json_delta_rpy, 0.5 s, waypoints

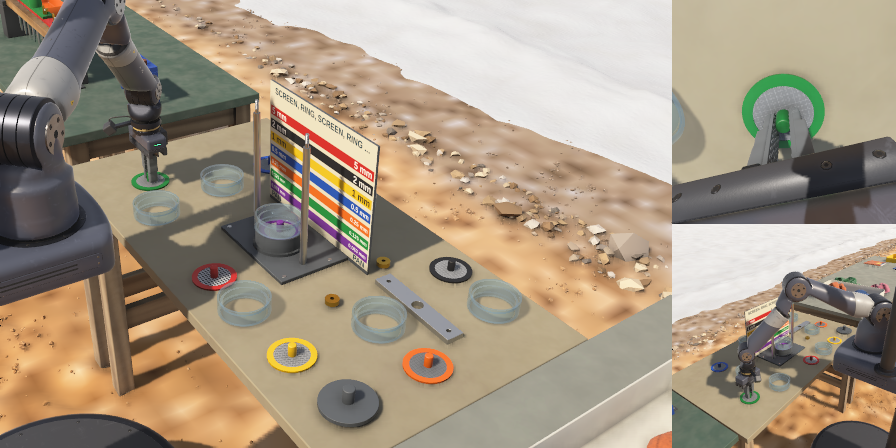R 439 404 19, 1 0 -100, -1 100 0, 15. Base. Camera -227 -1226 975, 51 67 -53, 81 -58 5

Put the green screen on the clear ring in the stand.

{"arm": {"position": {"x": 8.0, "y": -60.3, "z": 59.1}, "rotation": {"roll": 0.1, "pitch": 0.0, "yaw": 0.0}, "grip": 0.06}}
